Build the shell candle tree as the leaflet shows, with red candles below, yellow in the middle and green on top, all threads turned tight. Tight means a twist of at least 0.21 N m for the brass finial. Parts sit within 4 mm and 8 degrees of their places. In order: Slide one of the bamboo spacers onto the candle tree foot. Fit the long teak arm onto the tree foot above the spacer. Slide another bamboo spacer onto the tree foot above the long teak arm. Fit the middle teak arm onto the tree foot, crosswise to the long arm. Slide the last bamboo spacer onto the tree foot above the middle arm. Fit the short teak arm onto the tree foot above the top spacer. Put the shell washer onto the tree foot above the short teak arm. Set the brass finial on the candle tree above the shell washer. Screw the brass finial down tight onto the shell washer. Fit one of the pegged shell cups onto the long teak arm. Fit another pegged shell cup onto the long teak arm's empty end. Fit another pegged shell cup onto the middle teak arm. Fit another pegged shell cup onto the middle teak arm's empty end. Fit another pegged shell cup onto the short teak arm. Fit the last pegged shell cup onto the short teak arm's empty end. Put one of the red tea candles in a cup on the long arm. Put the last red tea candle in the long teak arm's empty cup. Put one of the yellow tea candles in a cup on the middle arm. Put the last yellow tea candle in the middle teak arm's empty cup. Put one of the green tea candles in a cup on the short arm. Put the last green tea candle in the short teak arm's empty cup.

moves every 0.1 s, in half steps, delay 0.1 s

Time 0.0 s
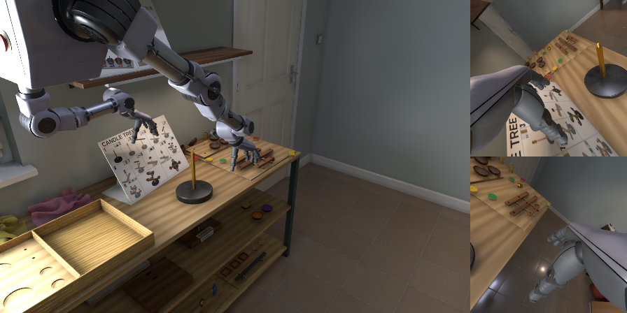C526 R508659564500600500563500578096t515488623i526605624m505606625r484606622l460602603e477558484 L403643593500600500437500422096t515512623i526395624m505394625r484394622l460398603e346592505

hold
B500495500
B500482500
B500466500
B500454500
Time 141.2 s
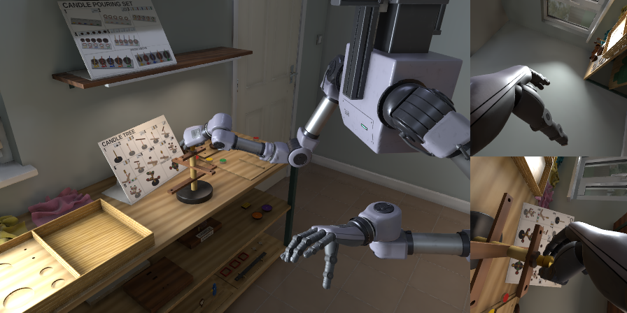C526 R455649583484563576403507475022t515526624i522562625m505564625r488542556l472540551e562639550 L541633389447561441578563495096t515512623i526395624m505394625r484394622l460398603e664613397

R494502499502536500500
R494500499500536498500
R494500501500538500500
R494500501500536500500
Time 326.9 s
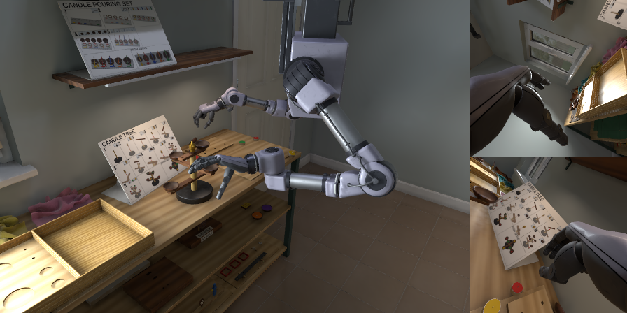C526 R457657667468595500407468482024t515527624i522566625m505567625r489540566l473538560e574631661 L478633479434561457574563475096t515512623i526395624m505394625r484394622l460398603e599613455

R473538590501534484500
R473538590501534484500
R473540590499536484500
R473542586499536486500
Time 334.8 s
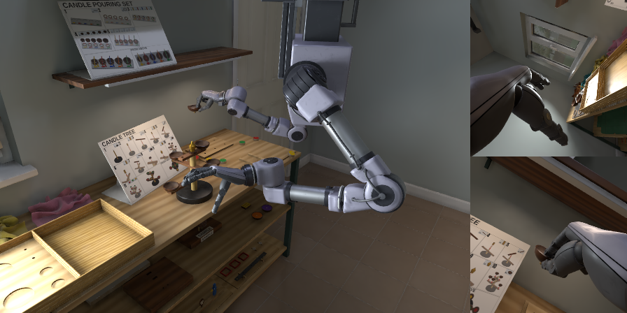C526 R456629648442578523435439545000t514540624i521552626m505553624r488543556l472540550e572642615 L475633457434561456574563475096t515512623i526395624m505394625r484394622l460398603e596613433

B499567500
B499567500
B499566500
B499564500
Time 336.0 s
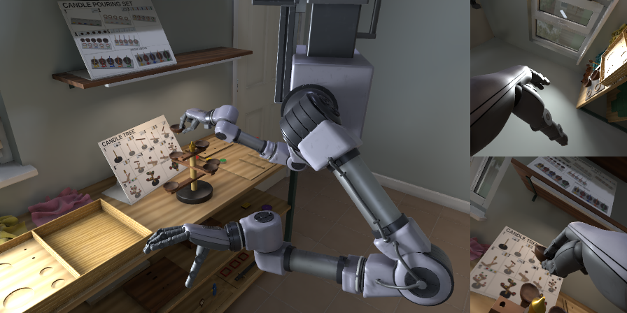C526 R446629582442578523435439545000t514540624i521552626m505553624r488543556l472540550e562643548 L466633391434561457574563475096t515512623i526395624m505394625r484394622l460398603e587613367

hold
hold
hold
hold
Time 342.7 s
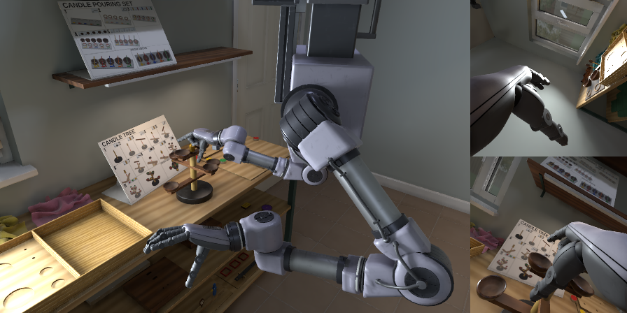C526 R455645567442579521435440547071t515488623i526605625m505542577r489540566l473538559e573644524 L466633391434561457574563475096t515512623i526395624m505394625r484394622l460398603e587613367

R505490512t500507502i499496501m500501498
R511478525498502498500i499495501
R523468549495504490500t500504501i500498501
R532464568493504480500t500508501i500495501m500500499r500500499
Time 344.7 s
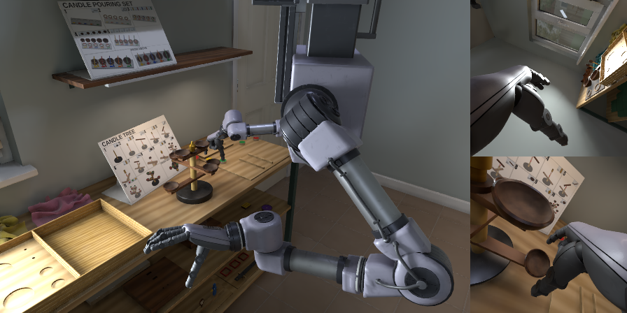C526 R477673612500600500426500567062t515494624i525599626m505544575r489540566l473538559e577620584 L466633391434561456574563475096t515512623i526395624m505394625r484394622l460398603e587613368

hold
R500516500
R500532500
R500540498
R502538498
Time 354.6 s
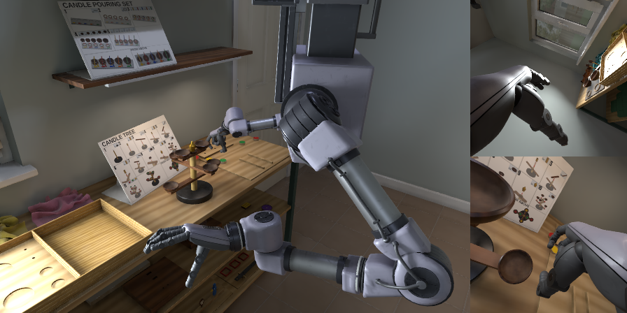C526 R480674626500600501431499572030t515515611i524577612m505544574r489540566l473538559e577614590 L466633391434561457574563475096t515512623i526395624m505394625r484394622l460398603e587613367

R516554581502514502500t501507496i500493496m500500499r500500499l500500499
R516556579502514502500t500499499i500501499m500500501r500500501l500500501
R514552571502512502500t500500499i500500499m500500501r500500501
R511542553i500502499r500500501l500500501
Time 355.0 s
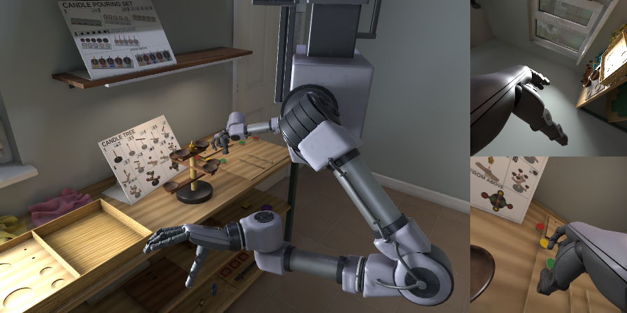C526 R483685644499600501438498579025t516519610i523574611m505544573r489540565l473538559e570618588 L466633391434561457574563475096t515512623i526395624m505394625r484394622l460398603e587613367

R506530536502504500500
R503516520
hold
hold
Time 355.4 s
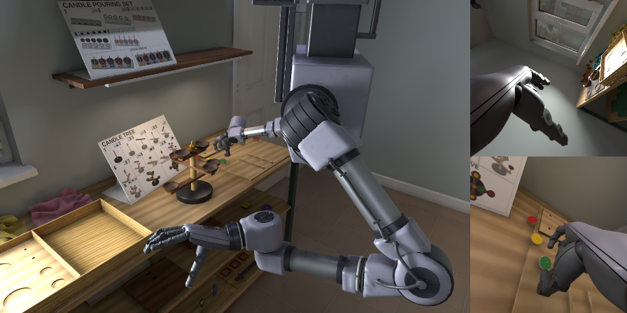C526 R484691652498600501441498581028t516517609i524576610m505544574r489540566l473538560e564621586 L466633391434561457574563475096t515512623i526395624m505394625r484394622l460398603e587613367

hold
hold
B500499500
B501494497
B504484492
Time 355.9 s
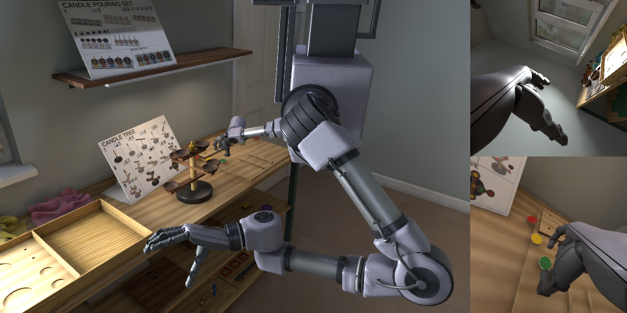C526 R484692652498600502441498581028t516517609i524576610m505544574r489540566l473538560e564621586 L466633391434561456574563475096t515512623i526395624m505394625r484394622l460398603e587613368

B507472485
B510460479
B511451475
B512444472
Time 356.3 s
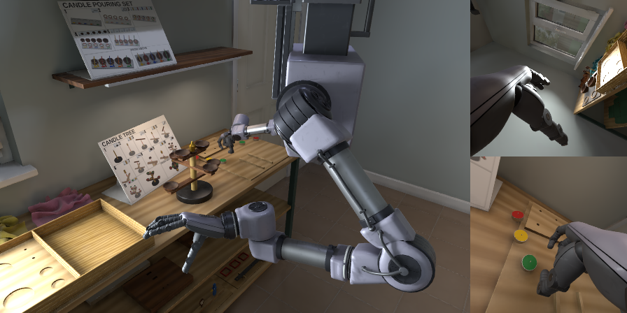C526 R491692666498600502445497583028t516517609i524576610m505544574r489540566l473538560e568621597 L462633406432561459573562472096t515512623i526395624m505394625r484394622l460398603e582613377

B514440469
B514437467
B514437467
B514438468
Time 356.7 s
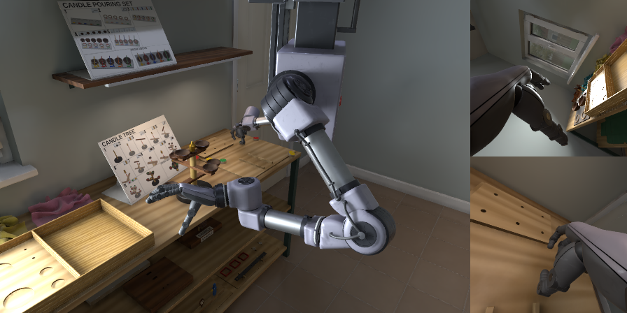C526 R508691698499600502453497588028t516517609i524576610m505544574r489540566l473538560e578621621 L455633442429561466570563466096t515512623i526395624m505394625r484394622l460398603e572613402

B513442470
B512447472
B510457477
B508465482
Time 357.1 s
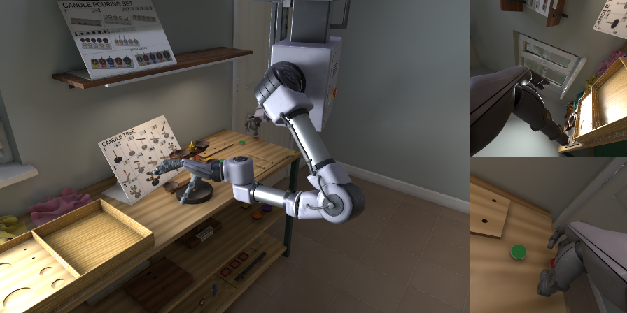C526 R528691728499600502461497592028t516517609i524576610m505544574r489540566l473538560e591621645 L452633477426561472567563460096t515512623i526395624m505394625r484394622l460398603e565613427

B506477488
B503488494
hold
hold
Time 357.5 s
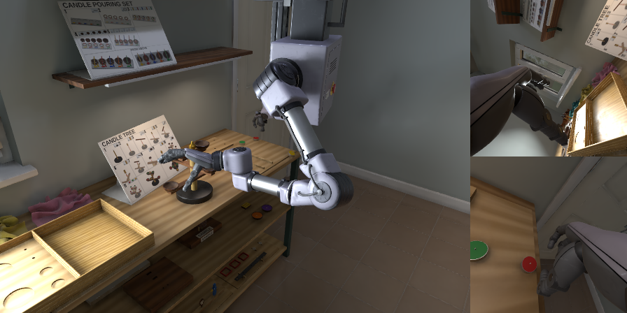C526 R538691741499600502465497593028t516517609i524576610m505544574r489540566l473538560e597621655 L452633493425561475565563457096t515512623i526395624m505394625r484394622l460398603e563613438

hold
hold
hold
hold
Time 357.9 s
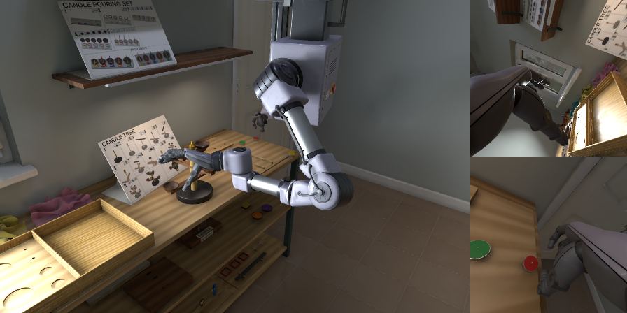C526 R537692740499600502465497593028t516517609i524576610m505544574r489540566l473538560e597621654 L452633492425561475565563457096t515512623i526395624m505394625r484394622l460398603e562613438

R500502500
R494516500
R485534499
R482548497
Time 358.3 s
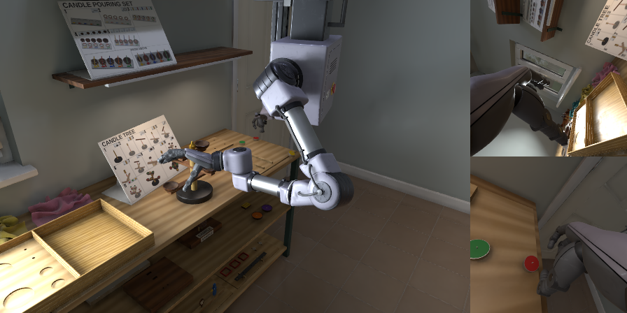C526 R537694740499600502465498593028t516517609i524576610m505544574r489540566l473538560e596622654 L452633492425561475565562457096t515512623i526395624m505394625r484394622l460398603e562613438

R487554498
R493548498
R496536499
R498518501
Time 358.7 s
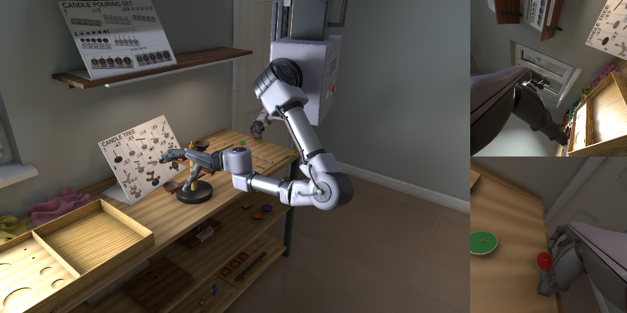C526 R534704739499600502464498593028t516517609i524576610m505544574r489540566l473538560e585627651 L452633492425561475565563457096t515512623i526395624m505394625r484394622l460398603e563613438

R500506500
hold
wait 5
R499500498
hold
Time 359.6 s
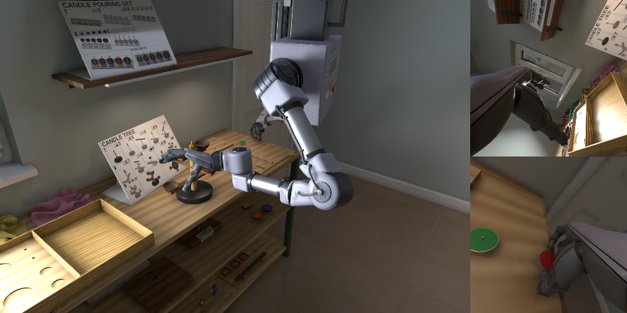C526 R534706739499600502465498593028t516517609i524576610m505544574r489540566l473538560e583628651 L452633492425561475565563457096t515512623i526395624m505394625r484394622l460398603e562613438

hold
hold
Rt500506500i500496500
Rt500507500i500495500
Ri500495500
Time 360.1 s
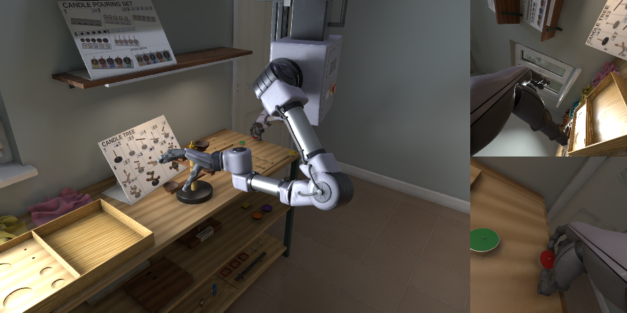C526 R534706739499600502465498593025t516519609i523574610m505544574r489540566l473538560e583628650 L452633492425561475565563457096t515512623i526395624m505394625r484394622l460398603e562613438

Ri500495500
Rt500499500i500499500
Rt500500499i500497499m500500499r500500499l500500499
Rt500502498i500497498m500500497r500500497l500500497
hold
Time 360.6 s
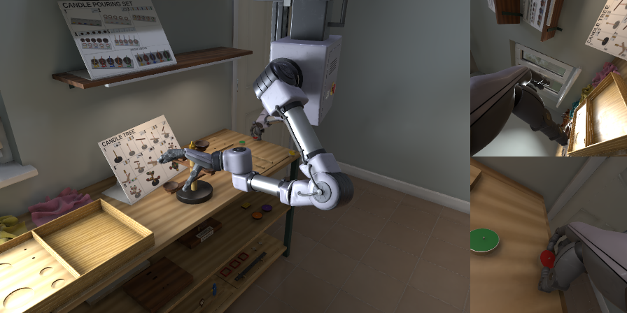C526 R534706739499600502465497593020t515522609i523571610m505544574r489540566l473538560e583628651 L452633492425561475565563457096t515512623i526395624m505394625r484394622l460398603e562613438

R500494500t501504499i500496499m500500497r500500497
R502482499m500500497r500500497l500500498
R501464497m500500497l500500498
R502444493t500503500m500500497r500500497l500500498
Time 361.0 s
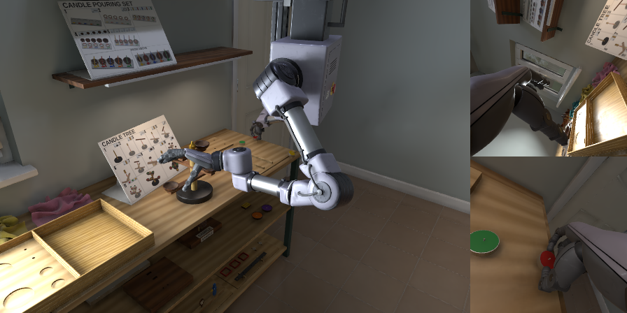C526 R534704739499600502465497593019t516522608i523569609m505544570r489540562l473538557e585628651 L452633492425561475565563457096t515512623i526395624m505394625r484394622l460398603e562613438

R502434474500498500500t500502500i500498500m500500497r500501498l500501498
R503428446500494500500i500497499
R504432421498494501500t500504499i500496499
R502440411498494501500r500501499
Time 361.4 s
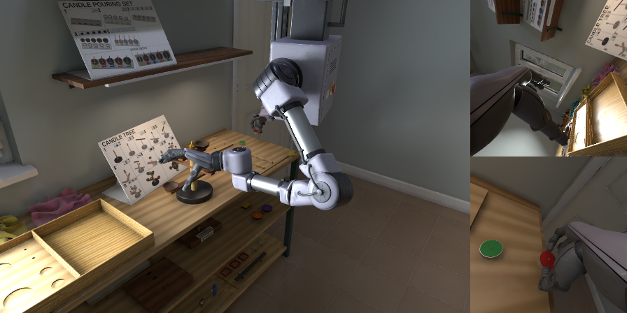C526 R534691733499600503463497593019t515522609i523569610m505544567r488541560l473539554e600622652 L452633492425561475565563457096t515512623i526395624m505394625r484394622l460398603e562613438

R502444405498492501500t501505499i500495499m500501499l500501499
R504448402498492501500t501505499r500501499
R504452402498494501500m500500498r500500499
R502458405498494501500m500500499r500500499l500500499
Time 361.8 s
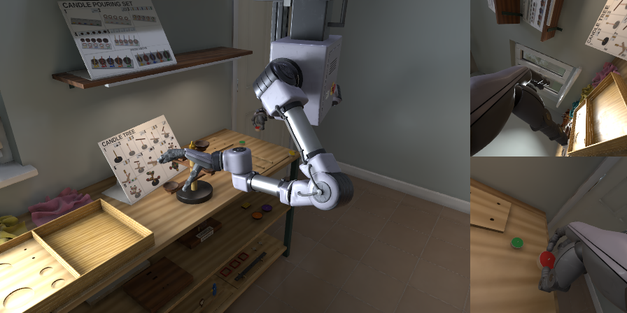C526 R535678713499600504459496591019t515523609i523569610m505545566r488542559l472540553e618609654 L452633492425561475565563457096t515512623i526395624m505394625r484394622l460398603e562613438

R501466420
R501474439497496499500
R501484464
R501494483
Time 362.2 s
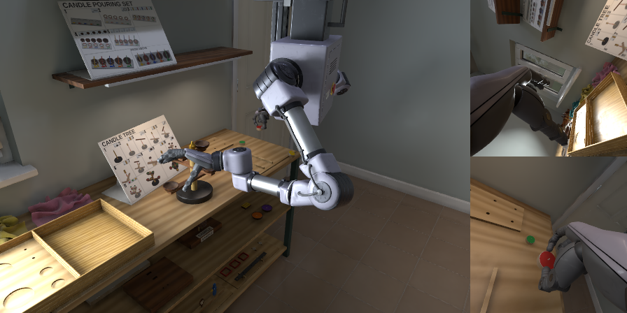C526 R536671696499600503456496590019t515523609i523569610m505544565r488542558l472540552e625597658 L452633492425561475565562457096t515512623i526395624m505394625r484394622l460398603e562613438

R501500496498500501500t501504499i500496498
Rt501503499i500497498m500500501r500500501l500500501
Rm500500502
Rt500503499r500499502l500499502
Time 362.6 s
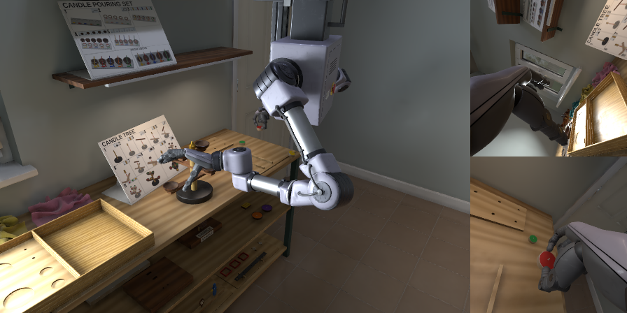C526 R536670694498600503455497589019t515522609i523569610m505544565r488542558l472540552e625595659 L452633492425561475565563457096t515512623i526395624m505394625r484394622l460398603e562613438

Ri500497499m500499502 B500504502
B502512507
B504525515
B505538523
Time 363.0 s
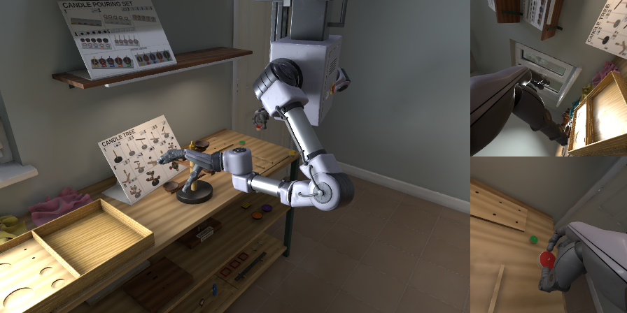C526 R534670692498600503455497589019t515522609i523569610m505544567r488541560l473539554e623594658 L452633490425561475566562458096t515512623i526395624m505394625r484394622l460398603e562613436

B506548530
B506556535
B507562538
B507564539
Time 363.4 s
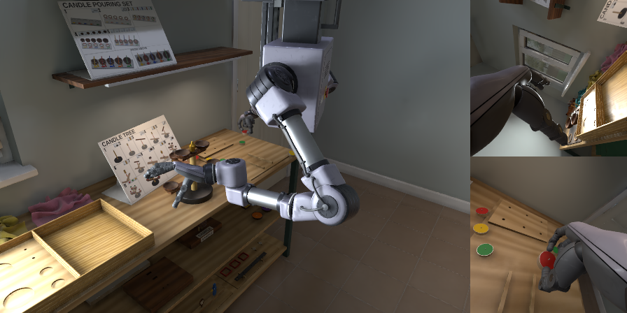C526 R511670673498600502447497585019t515522609i523569610m505543568r488541560l473539554e603594646 L446633464427561468569563463096t515512623i526395624m505394625r484394622l460398603e562613420

B507561537
B507558536
B506551532
B505541525
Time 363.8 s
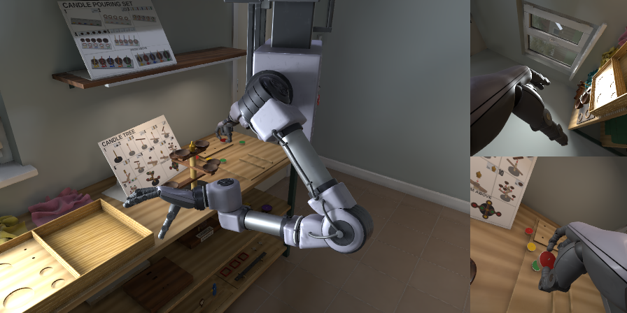C526 R484670642498600502438497578019t515522609i523569610m505543568r488541560l473539554e578594627 L443633428431561460572563471096t515512623i526395624m505394625r484394622l460398603e562613397

B504530518
B502516510
hold
hold
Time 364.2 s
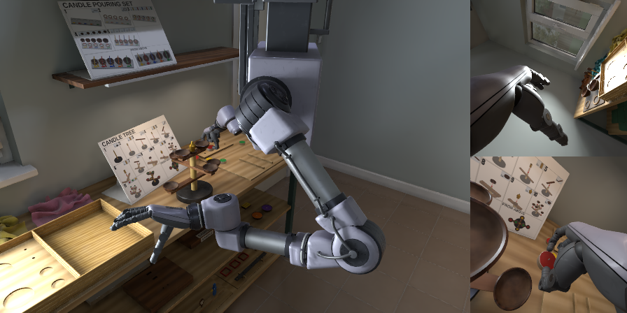C526 R471670625498600502434497575019t515522609i523569610m505543568r488541560l473539554e566595616 L442632409434561456574563475096t515512623i526395624m505394625r484394622l460398603e564613385

hold
hold
hold
hold
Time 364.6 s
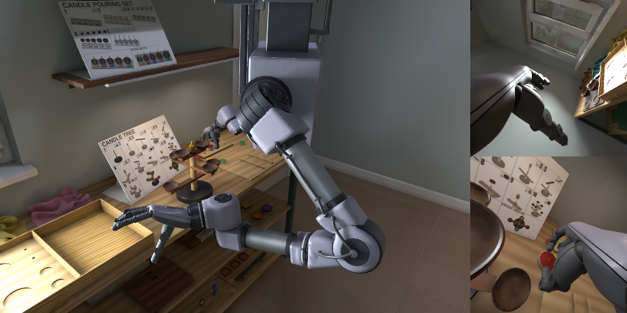C526 R471670626498600502434497575019t515522609i523569610m505543568r488541560l473539554e567594616 L443633410434561456574563475096t515512623i526395624m505394625r484394622l460398603e564613386

R505502484
R512504463500498500500
R519510443500496500500
R521514441500496500500
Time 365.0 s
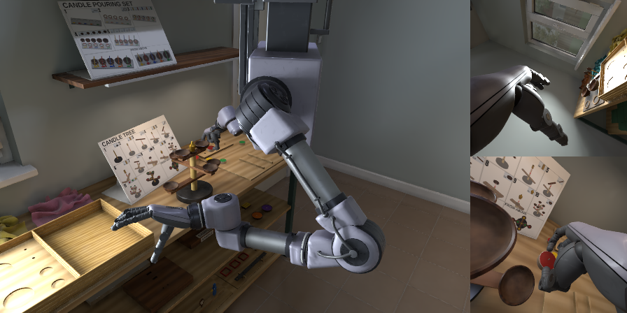C526 R472670622498600502433497574019t515522609i523569610m505543568r488541560l473539554e569599612 L443633410434561456574563475096t515512623i526395624m505394625r484394622l460398603e564613386

R515518451
R508518470500498500500
R503512488
hold
